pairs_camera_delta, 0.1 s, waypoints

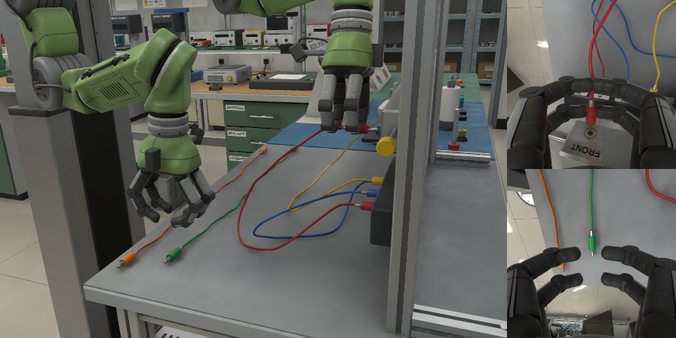R -132 83 752, -3 93 37, 91 18 -36, 22, tips 18 -19 131, 18 19 130, -18 19 130, -18 -19 130. L 133 -49 694, -6 99 10, 38 -7 92, 0, tips 18 6 129, 18 -4 129, -18 -11 129, -18 11 128. Base. Camera 395, -5 -94 -33

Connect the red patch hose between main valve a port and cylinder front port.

R: position x=+0 y=+0 z=+0 rotation rx=+0.0 ry=-0.2 rz=-0.2 grip=-1 thumb thumb_x=+0 thumb_y=+0 thumb_z=+0 index index_x=+0 index_y=+1 index_z=+0 middle middle_x=+0 middle_y=+1 middle_z=+0 ring ring_x=+0 ring_y=+0 ring_z=+0 | L: position x=+3 y=+0 z=-1 rotation rx=+0.1 ry=+0.3 rz=+0.0 grip=+1 thumb thumb_x=+0 thumb_y=-17 thumb_z=-13 index index_x=+0 index_y=+24 index_z=-22 middle middle_x=+0 middle_y=+26 middle_z=-19 ring ring_x=+0 ring_y=-26 ring_z=-20 | base forward=+0 left=+0 turn_left=+0.0
